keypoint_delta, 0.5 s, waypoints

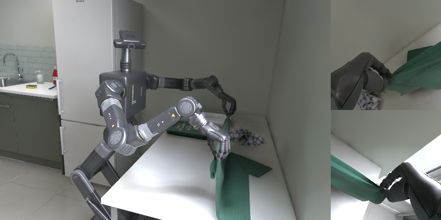R 216 390 811, 13 99 -4, 94 -14 -32, 0, tips 16 37 125, 22 52 126, 8 51 125, -13 47 121, -28 49 110. L 405 389 1394, 13 99 -5, -94 14 32, 1, tips 16 -36 125, 22 -52 126, 6 -52 126, -12 -47 122, -28 -49 109. Base. Camera 1450, 1 26 96, 100 -4 0

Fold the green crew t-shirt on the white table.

R492522503504499497503498497t505541477i496475487m498489494r500500500l500500500 L492522503509498497500499500t504459477i496524488m499512493r500500500l500500500
